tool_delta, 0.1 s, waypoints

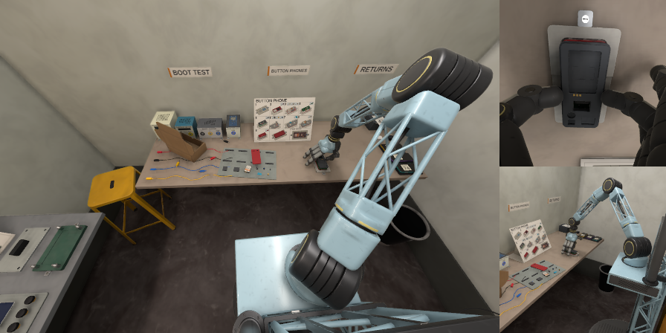R 453 805 683, -4 100 1, -100 -3 -4, 47, tips 0 -37 158, 30 96 176, 0 33 160, -30 95 176. Camera 1638, 0 79 61, 100 0 0

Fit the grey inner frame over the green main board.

R500500507500500501485t500505498i500500500m500492497r500500500
